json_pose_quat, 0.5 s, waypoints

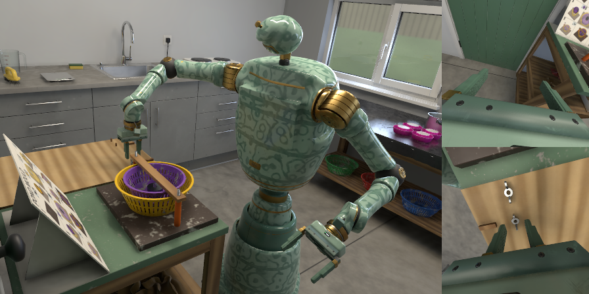R 451 -412 57, 0 0 -100, 100 -6 0, 39. L 365 388 34, 86 -18 -48, -13 -98 13, 110. Base. Camera 1056 753 677, -63 -67 -40, -75 66 9
{"right": {"position": [0.451, -0.412, 0.057], "rotation": [0.001, 0.727, 0.686, -0.002], "gripper": 0.039}, "left": {"position": [0.365, 0.388, 0.034], "rotation": [0.090, 0.861, -0.022, 0.500], "gripper": 0.110}, "base": [0.000, 0.000, 0.000]}

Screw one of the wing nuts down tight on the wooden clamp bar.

{"right": {"position": [0.451, -0.414, 0.021], "rotation": [0.001, 0.730, 0.683, -0.002]}}
